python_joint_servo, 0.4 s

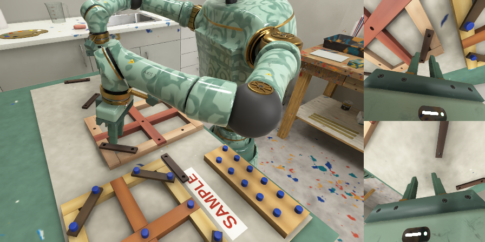R joints 120 37 -106 97 -107 101 -50, 532 -184 101, -1 0 -100, 97 -25 -1, 36. L joints 102 46 -85 101 119 -103 55, 554 206 81, 15 -9 -98, 54 84 1, 25. Torso joints 240. Base. Camera 555 671 454, -31 -74 -60, -93 37 1
right.servo_j([2.102, 0.649, -1.846, 1.686, -1.873, 1.770, -0.874])
right.gripper.move(0.036)
left.servo_j([1.785, 0.799, -1.483, 1.767, 2.075, -1.801, 0.961])
left.gripper.move(0.025)
torso.move(0.240)
base.move(0.000, 0.000, 0.000)

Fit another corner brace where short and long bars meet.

right.servo_j([1.986, 0.378, -1.837, 1.261, -1.873, 1.747, -0.765])
